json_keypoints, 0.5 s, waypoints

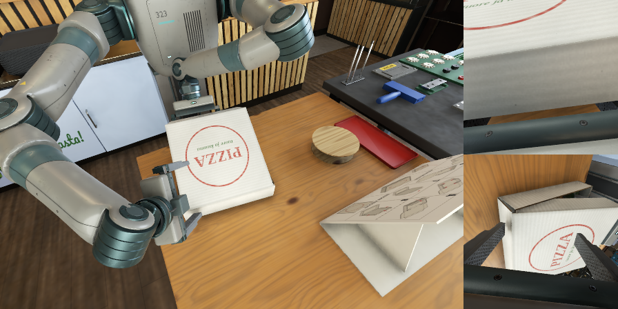R 594 -190 99, -60 47 -65, -68 14 72, 128. L 403 -83 41, 55 -12 -83, -20 -98 1, 128. Base. Camera 952 -224 571, -63 28 -72, 46 89 -6
{"right": {"points": [665.9, -246.4, 177.9, 644.9, -200.6, 46.3, 544.1, -180.2, 152.6]}, "left": {"points": [336.9, -68.3, 139.9, 388.1, -155.1, 41.3, 417.5, -10.1, 39.9]}, "base": [0.0, 0.0, 0.000]}

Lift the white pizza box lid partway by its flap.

{"right": {"points": [666.2, -246.5, 178.1, 645.2, -200.6, 46.4, 544.3, -180.3, 152.8]}, "left": {"points": [344.7, -71.5, 138.5, 396.3, -156.4, 38.5, 425.2, -11.3, 39.7]}}
